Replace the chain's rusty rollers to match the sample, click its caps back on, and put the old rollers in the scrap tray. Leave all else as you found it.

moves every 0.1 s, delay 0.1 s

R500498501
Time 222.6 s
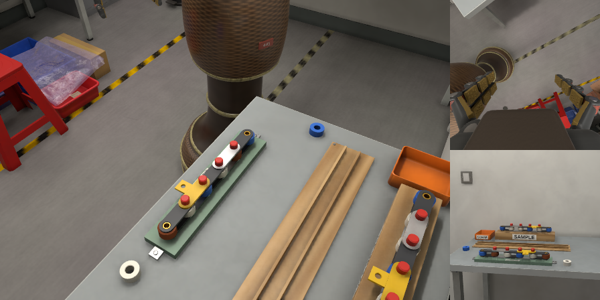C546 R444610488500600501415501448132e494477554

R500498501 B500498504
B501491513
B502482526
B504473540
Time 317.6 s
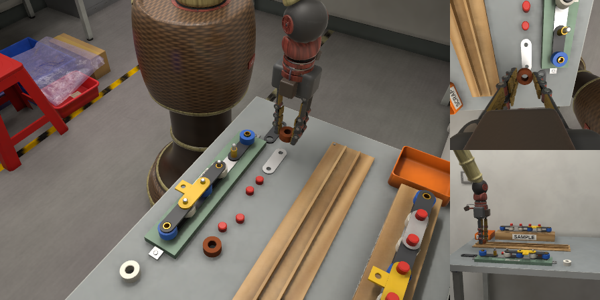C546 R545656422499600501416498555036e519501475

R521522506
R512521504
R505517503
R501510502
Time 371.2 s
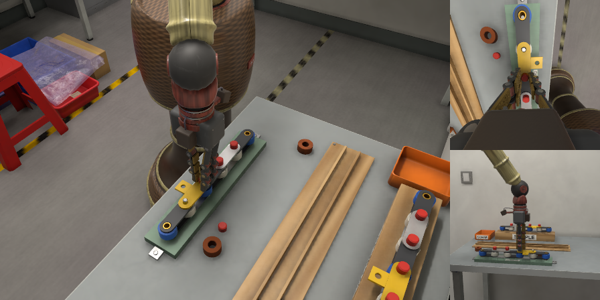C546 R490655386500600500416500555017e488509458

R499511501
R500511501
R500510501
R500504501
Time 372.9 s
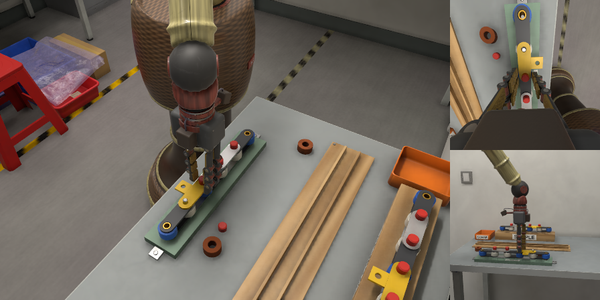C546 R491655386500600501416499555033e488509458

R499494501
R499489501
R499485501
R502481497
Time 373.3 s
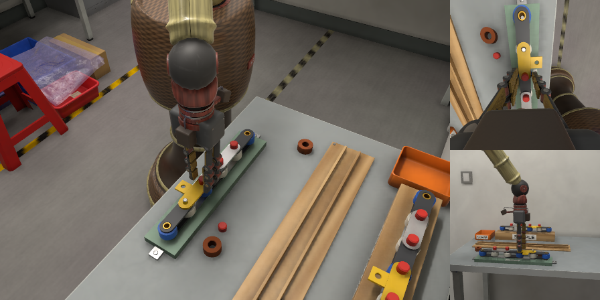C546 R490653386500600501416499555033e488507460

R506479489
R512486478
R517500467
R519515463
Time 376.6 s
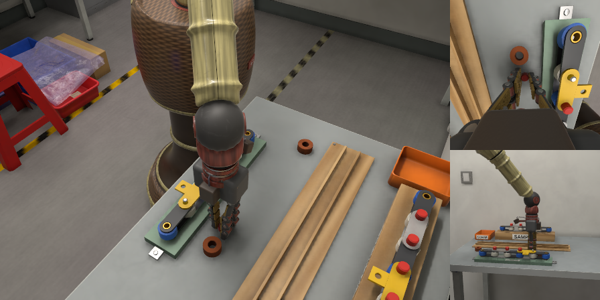C546 R501669366500600501416499555017e494528443

hold
R500497501
R500495501
R499492501
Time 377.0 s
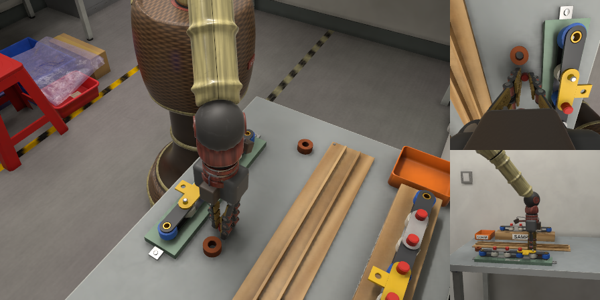C546 R501668366500600501416499555017e494528443

R498485502
R495477503
R488468506
R479465510
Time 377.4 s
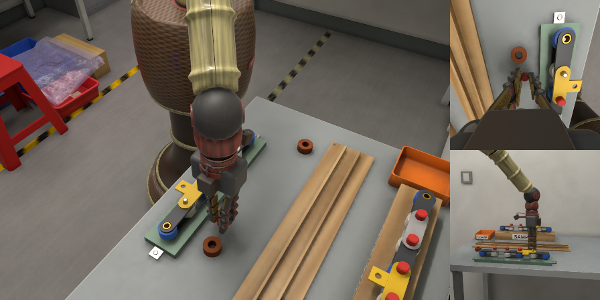C546 R499660367500600501417499555017e493522447

R471467512
R467474514500500500500
R470485513
R476494511
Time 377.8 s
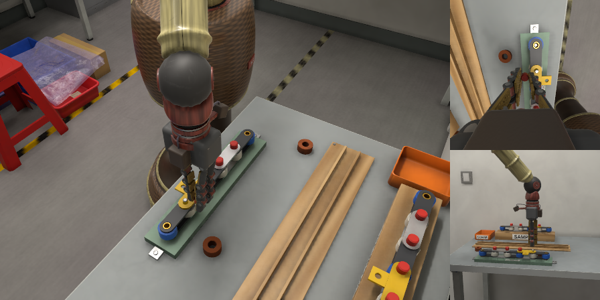C546 R486649372500600500416500555017e486513453

R485502507
R492504503
R497503502
hold
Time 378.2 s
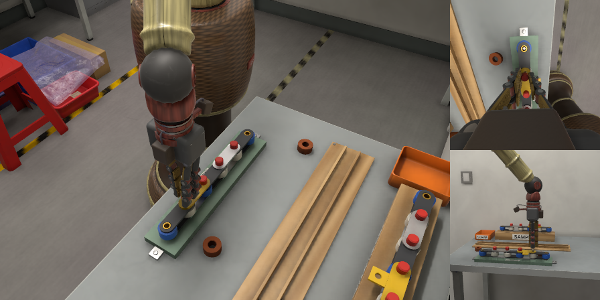C546 R482651373500600501416499555017e484513453

hold
hold
hold
R500501501
R499503501
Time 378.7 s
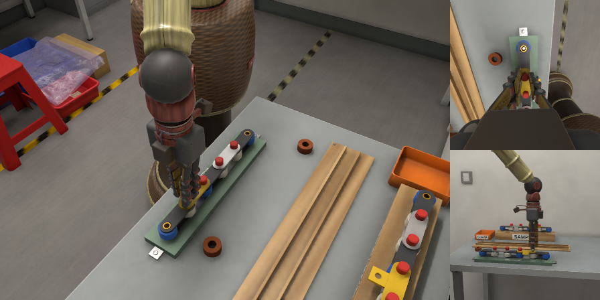C546 R482651373500600500416500555017e484513453

R499504501
R499502501
R500501501
R500501501
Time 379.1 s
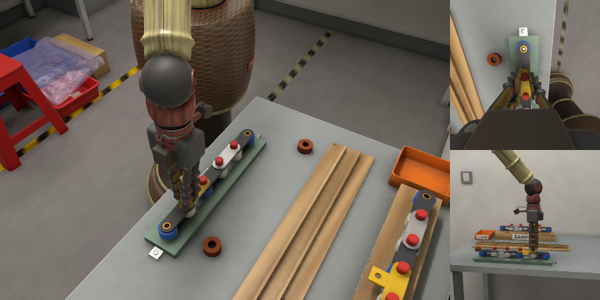C546 R482653373500600500416499555017e484514452

R500502502
R500504501
hold
R499499501
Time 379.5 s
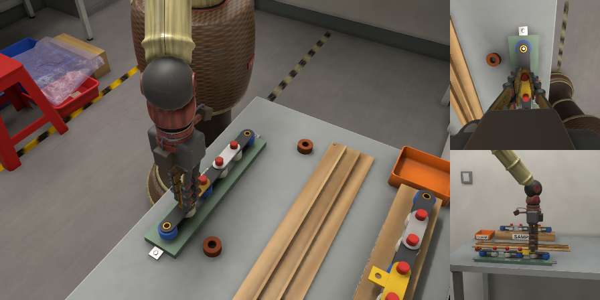C546 R482655373500600501416499555017e484515452

hold
hold
R499502501
R500505501
R500509501
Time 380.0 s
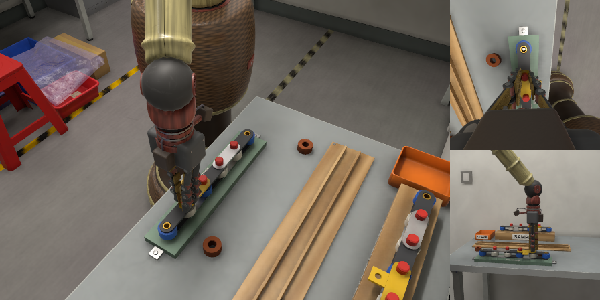C546 R482655373500600500416500555017e484515451

R500511501
R499512501
R500510501
R500505501
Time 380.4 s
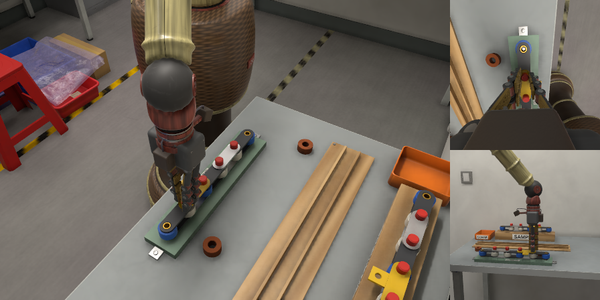C546 R482655373500600501416499555017e484516451

R500500501
R500499501
hold
hold
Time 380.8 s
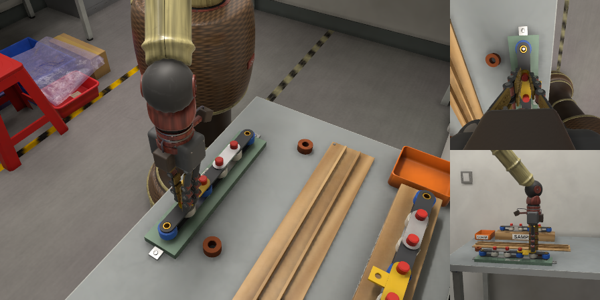C546 R482655373500600501416499555017e484516451

R499499501500500500510
R500499501500500500509
hold
hold
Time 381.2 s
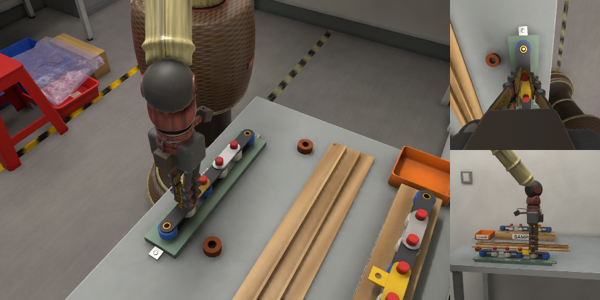C546 R482655373499600501417499555021e484516451

hold
R499499502
R499496502
R499491501
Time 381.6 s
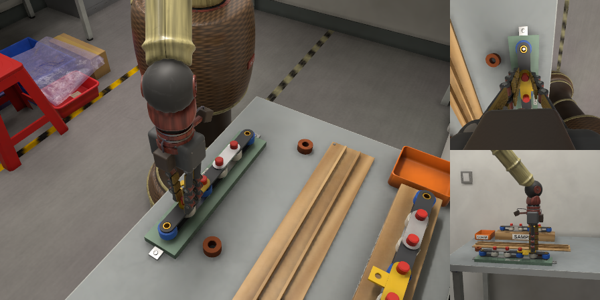C546 R482655373500600501416499555026e484515451

R500487501
R500485501
R499489501
R499494501
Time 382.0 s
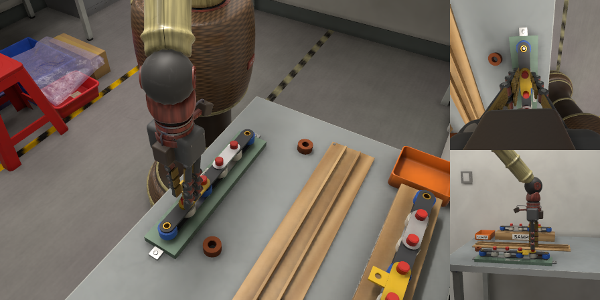C546 R482650373499600501416499555026e484513453

hold
hold
R500498501500500500474
hold
hold
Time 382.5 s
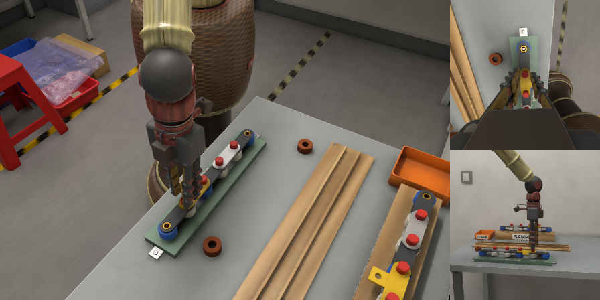C546 R482650373499600501416499555026e484513453

hold
hold
hold
hold
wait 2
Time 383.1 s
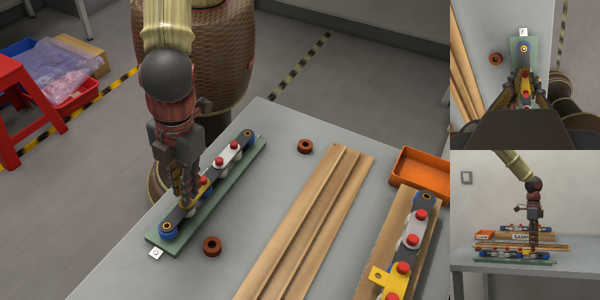C546 R482650373499600501416499555010e484513453

hold
hold
hold
R502496505
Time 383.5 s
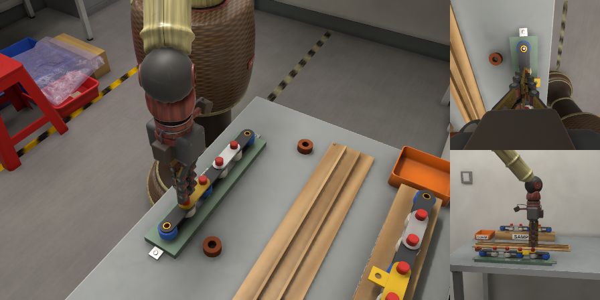C546 R482650373499600501416499555000e484513453

R507493513
R513492522
R518494531
R521497536
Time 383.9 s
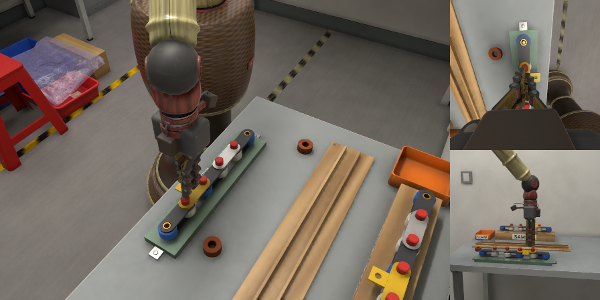C546 R486648379499600501416499555000e487507458

R523499537
R521501535500500499500
R518502531
R514503524
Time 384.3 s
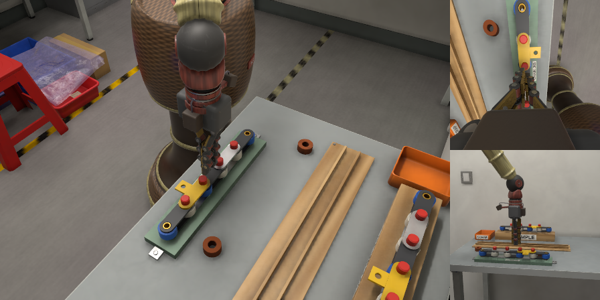C546 R495649394500600500416500555000e491502466

R510504517
R505505511
R502504504
R500505501
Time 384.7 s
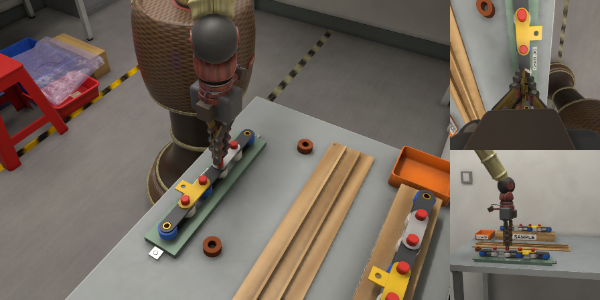C546 R499651400500600500416500555000e493501467

R499507501
R499509502
R499513502
R499515502
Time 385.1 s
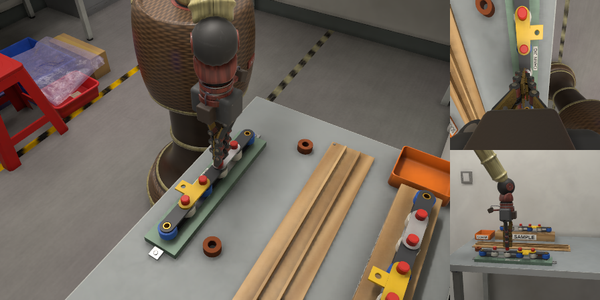C546 R499652400500600500416500555000e493502466

hold
hold
R499503502500500500540
R499492501500500500540
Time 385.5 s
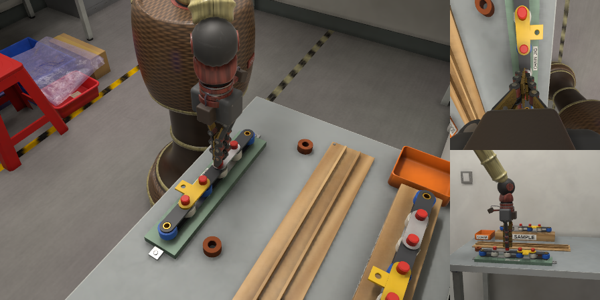C546 R499652400500600500416500555000e493503466

R499484495500500500540
R498479487499500500540
R497482474499500500540
R496489462500500500533
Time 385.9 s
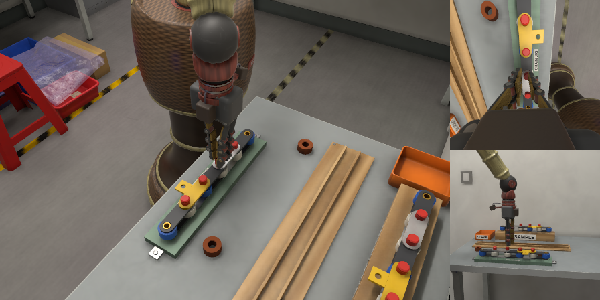C546 R499647395500600500416500555024e492501466

R496498452
R496504449
R497509450
R497512452
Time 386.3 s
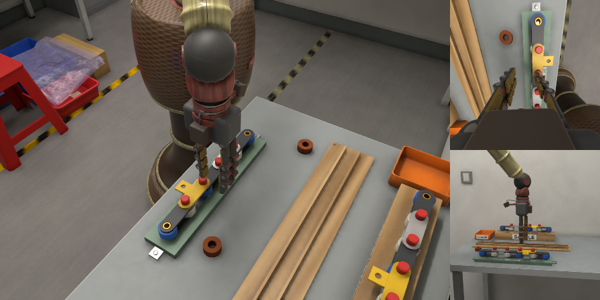C546 R497647375500600502416499555051e492512453

R497518457
R496522463
R497523474
R498521485
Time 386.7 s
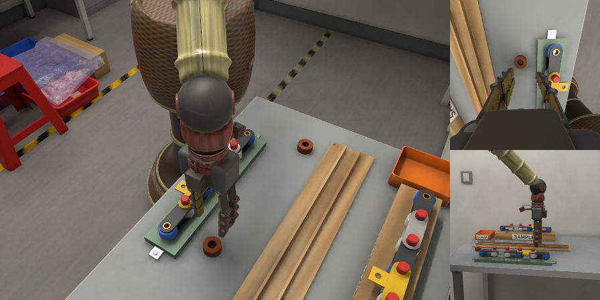C546 R496656357500600502416499555053e491528442

R499515494
R500509499
R500503501
hold
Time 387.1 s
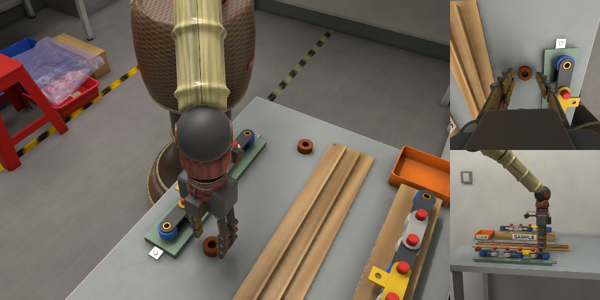C546 R496662354500600501416499555053e491532440

hold
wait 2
R499504501
R499509501
R499511502
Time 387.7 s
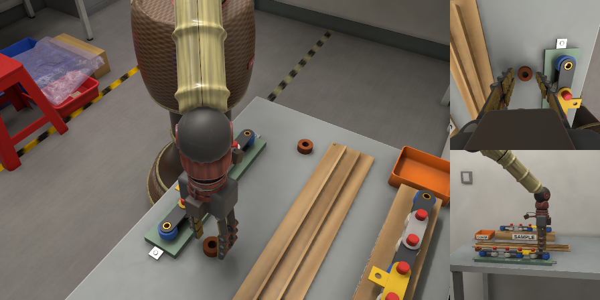C546 R496664354500600501416500555053e491534439

R500508501
R500504502
hold
hold
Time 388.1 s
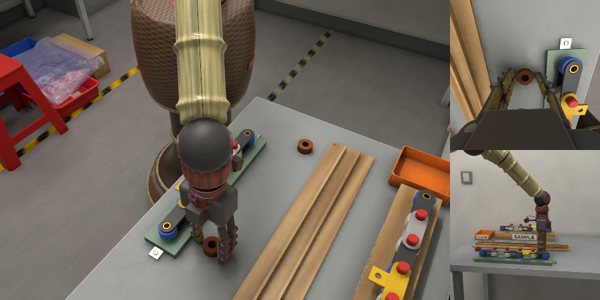C546 R496668354500600501416499555053e491536438

R499498501
hold
R499498501500500500473
hold
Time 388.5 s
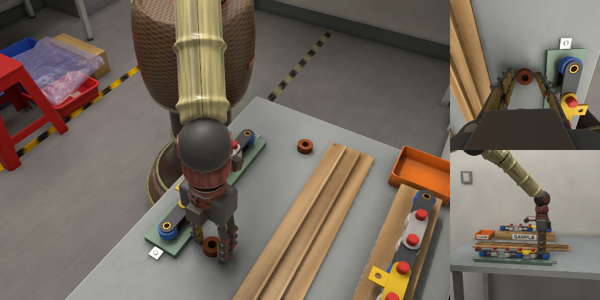C546 R496668354500600501416500555053e491536438

hold
hold
hold
R500498501
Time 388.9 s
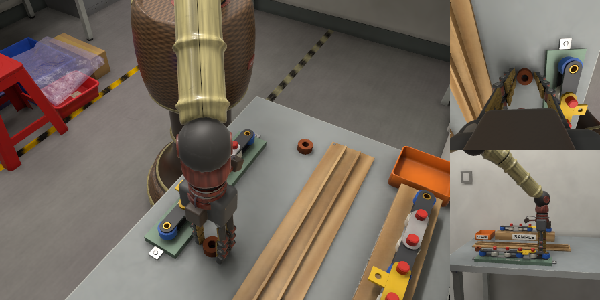C546 R496668354500600501416499555038e491536438

hold
hold
hold
hold
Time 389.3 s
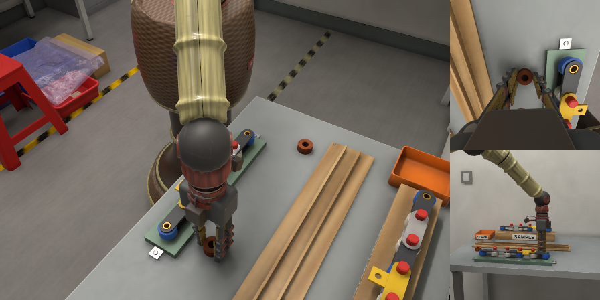C546 R496668354500600501416499555036e491536438

R500497501
R500495501
R501488502
R504479504
R512472507
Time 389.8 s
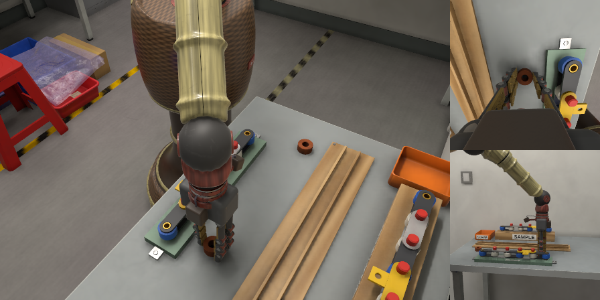C546 R496665354500600501416500555036e492533440

R524467511
R535466515
R542469518
R545474519
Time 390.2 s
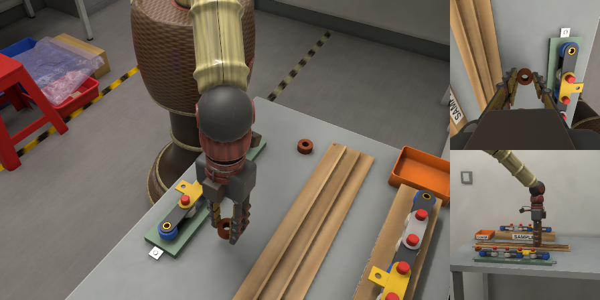C546 R508652358500600500416500555036e499522446

R546476519
R547478520
R548480521
R549483521
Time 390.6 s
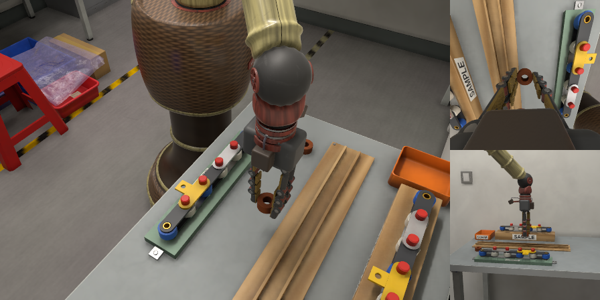C546 R528644366499600500416499555036e508515453

R549484520
R549486521
R550488521
R550489521
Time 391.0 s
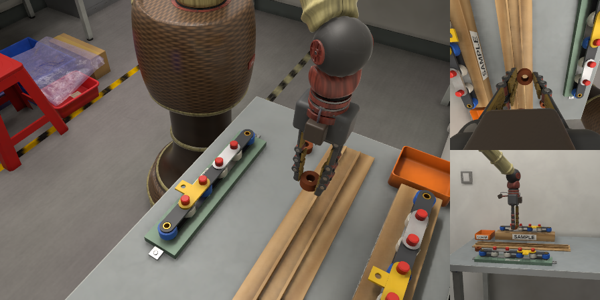C546 R549638374499600500416499555036e519512458

R550490521
R550492521
R550494522
R551496522
